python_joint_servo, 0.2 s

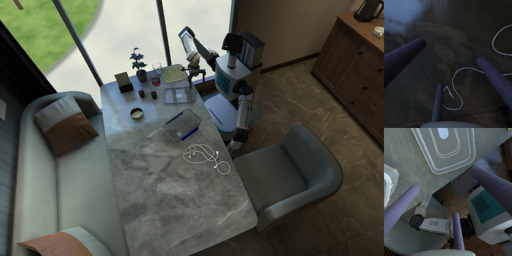R joints 145 17 80 88 99 124 -152, 426 37 926, 0 0 -100, 0 -100 0, 116. L joints 82 48 17 95 43 -5 -28, 362 344 107, 3 -34 -94, -86 47 -20, 116. Torso joints 324. Camera 1035 1133 2218, -25 -49 -84, -86 51 -5
right.servo_j([2.538, 0.292, 1.404, 1.529, 1.730, 2.169, -2.660])
right.gripper.move(0.116)
left.servo_j([1.439, 0.837, 0.304, 1.664, 0.742, -0.090, -0.490])
left.gripper.move(0.116)
torso.move(0.324)

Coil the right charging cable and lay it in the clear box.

left.servo_j([1.414, 0.852, 0.339, 1.651, 0.737, -0.065, -0.503])
left.gripper.move(0.076)
